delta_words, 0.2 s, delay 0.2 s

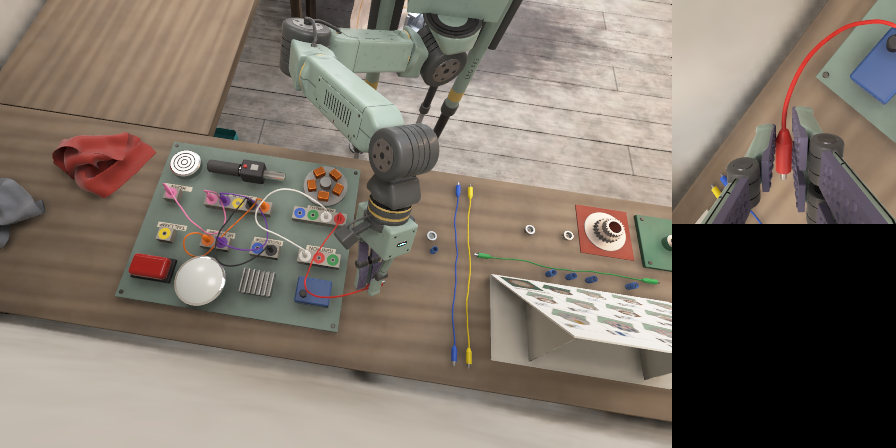R 83 575 108, -8 84 -54, -49 44 75, 11. Base. Camera 772, 4 94 35, 100 -4 0

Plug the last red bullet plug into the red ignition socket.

R left 88 down 26 away 39 tipnear 6 ccw 25 tipleft 21 close 2 B500500500
